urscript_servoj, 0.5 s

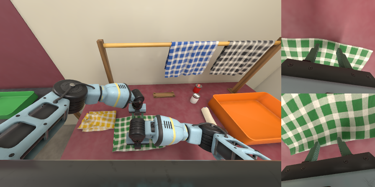R joints 59 12 -84 106 49 -97 88, 292 16 835, 0 1 -100, 3 -100 -1, 52. L joints 93 4 -118 68 -86 60 -115, 487 21 825, 0 -1 -100, 0 -100 1, 53. Torso joints 502. Base. Head 0 45. Camera 115 0 1430, 71 0 -70, 0 -100 0
servoj([1.0327, 0.2116, -1.4683, 1.8561, 0.8568, -1.6850, 1.5339]) # right
rq_move(133) # right
servoj([1.6288, 0.0781, -2.0660, 1.1883, -1.5045, 1.0470, -2.0122]) # left
rq_move(133) # left
set_torso([0.502])
set_base([0.000, 0.000, 0.0000])
set_head([0.0014, 0.7816])

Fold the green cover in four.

servoj([1.0240, 0.2212, -1.5002, 1.8293, 0.8387, -1.6379, 1.5263]) # right
servoj([1.6055, 0.0665, -2.0724, 1.1627, -1.5135, 1.0337, -2.0173]) # left
